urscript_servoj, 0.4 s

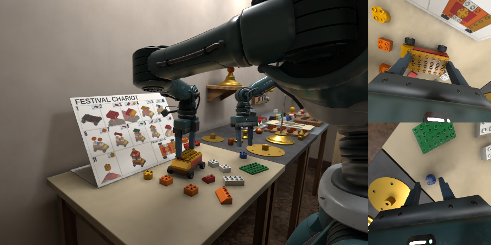R joints 93 63 -123 111 -89 64 -107, 357 -292 65, -16 9 -98, 48 88 0, 45. L joints 79 6 -100 75 -99 77 82, 470 -27 76, 1 0 -100, 19 -98 0, 88. Torso joints 425. Base. Camera -24 586 346, 62 -76 -21, -77 -64 3
servoj([1.6156, 1.1030, -2.1385, 1.9309, -1.5534, 1.1120, -1.8629]) # right
rq_move(150) # right
servoj([1.3716, 0.1055, -1.7385, 1.3079, -1.7246, 1.3365, 1.4268]) # left
rq_move(50) # left
set_torso([0.425])
set_base([0.000, 0.000, 0.0000])

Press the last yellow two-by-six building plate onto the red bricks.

servoj([1.3668, 0.1009, -1.7404, 1.2996, -1.7269, 1.3326, 1.4248]) # left
rq_move(73) # left
